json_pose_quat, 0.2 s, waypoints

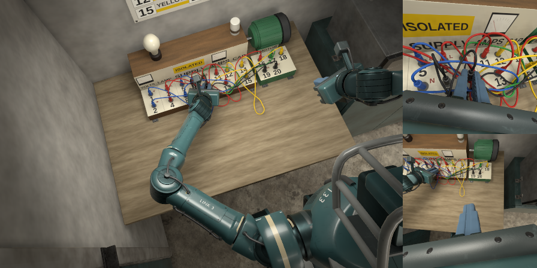R 400 -41 1260, 53 8 -84, 26 -96 8, 0. L 656 216 941, 71 -30 -64, -38 -92 1, 11. Base. Camera 80 329 2051, 34 -3 -94, -30 -95 -8
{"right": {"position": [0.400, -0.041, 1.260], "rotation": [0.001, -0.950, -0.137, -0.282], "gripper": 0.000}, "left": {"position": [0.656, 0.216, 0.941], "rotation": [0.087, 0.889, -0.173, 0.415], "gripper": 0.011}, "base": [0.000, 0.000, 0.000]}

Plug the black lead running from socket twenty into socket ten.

{"right": {"rotation": [0.001, -0.950, -0.137, -0.281]}, "left": {"position": [0.657, 0.216, 0.934], "rotation": [0.084, 0.890, -0.173, 0.413], "gripper": 0.000}}
